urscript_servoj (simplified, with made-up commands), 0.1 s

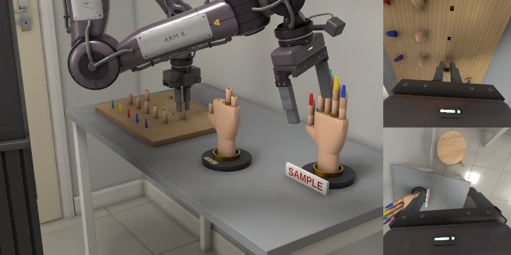R joints -3 2 17 114 13 -97 30, 449 -366 1025, 23 -8 -97, -85 -51 -16, 110. L joints 64 49 -119 74 -39 -4 42, 416 357 809, 0 0 -100, 97 25 0, 16. Torso joints 915. Base. Camera -64 -1261 1346, 28 90 -34, 95 -31 -2
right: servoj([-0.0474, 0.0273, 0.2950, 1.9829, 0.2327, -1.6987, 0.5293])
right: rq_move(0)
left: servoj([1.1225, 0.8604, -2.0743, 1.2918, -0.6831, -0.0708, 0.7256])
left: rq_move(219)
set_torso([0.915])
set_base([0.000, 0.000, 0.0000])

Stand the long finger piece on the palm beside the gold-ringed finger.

left: servoj([1.1241, 0.8628, -2.0734, 1.2981, -0.6851, -0.0743, 0.7274])
left: rq_move(255)
set_base([0.000, 0.000, 0.0001])
